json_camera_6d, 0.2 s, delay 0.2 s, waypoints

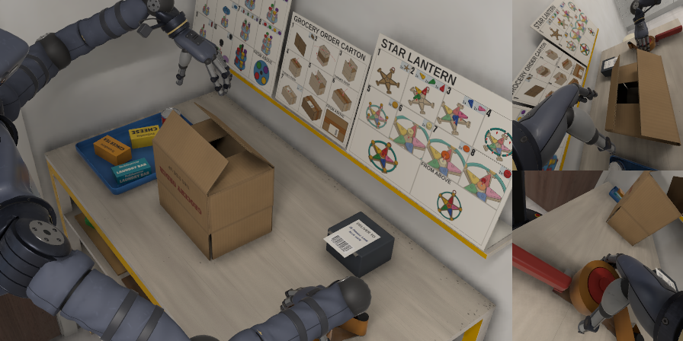R 104 338 1405, 0 78 62, -58 -51 64, 96, tips 15 -23 117, 21 114 120, 4 114 121, -12 115 117, -28 109 99. L -134 -207 1608, 1 79 61, -92 -23 32, 96, tips 15 12 123, 21 -104 125, 5 -106 125, -12 -106 122, -28 -104 102. Base. Camera 1993, 0 -78 -62
{"right": {"position": [0.104, 0.338, 1.405], "rotation": [-0.817, 0.355, -0.455, -0.577, -0.508, 0.639], "gripper": 0.096, "thumb": [0.015, -0.023, 0.117], "index": [0.021, 0.114, 0.120], "middle": [0.004, 0.114, 0.121], "ring": [-0.012, 0.115, 0.117], "little": [-0.028, 0.109, 0.099]}, "left": {"position": [-0.134, -0.207, 1.608], "rotation": [-0.394, 0.566, -0.724, -0.919, -0.232, 0.319], "gripper": 0.096, "thumb": [0.015, 0.012, 0.123], "index": [0.021, -0.104, 0.125], "middle": [0.005, -0.106, 0.125], "ring": [-0.012, -0.106, 0.122], "little": [-0.028, -0.104, 0.102]}, "base": [0.000, 0.000, 0.000]}

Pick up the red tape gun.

{"right": {"position": [0.104, 0.339, 1.404], "rotation": [-0.813, 0.361, -0.456, -0.582, -0.509, 0.634], "gripper": 0.096, "thumb": [0.016, -0.022, 0.118], "index": [0.021, 0.113, 0.120], "middle": [0.004, 0.103, 0.125], "ring": [-0.012, 0.098, 0.122], "little": [-0.028, 0.099, 0.104]}, "left": {"position": [-0.134, -0.208, 1.608], "rotation": [-0.389, 0.573, -0.721, -0.921, -0.231, 0.313], "gripper": 0.096, "thumb": [0.015, 0.012, 0.123], "index": [0.022, -0.106, 0.124], "middle": [0.004, -0.106, 0.125], "ring": [-0.012, -0.107, 0.121], "little": [-0.028, -0.104, 0.103]}, "base": [0.000, 0.000, 0.000]}
